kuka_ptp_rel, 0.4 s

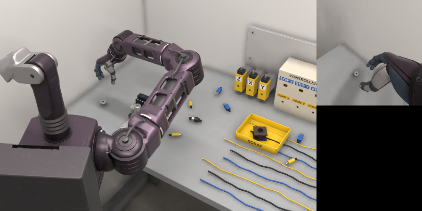R joints 105 30 -102 90 103 -49 1, 545 -1 144, -1 0 -100, 54 84 -1, 44, tips 12 11 104, 20 68 105, 5 68 105, -9 34 55, -18 33 49. Torso joints 609. Base. Camera -685 -349 1042, 77 11 -63, 10 -99 -4

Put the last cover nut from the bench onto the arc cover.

PTP_REL {A1 -8.52, A2 -7.54, A3 -1.35, A4 -11.02, A5 -0.09, A6 4.74, A7 -7.98}
GRIP(44.2)
SET_little({little_x -0.6, little_y -1.1, little_z 1.4})
SET_torso({t1 0.9})
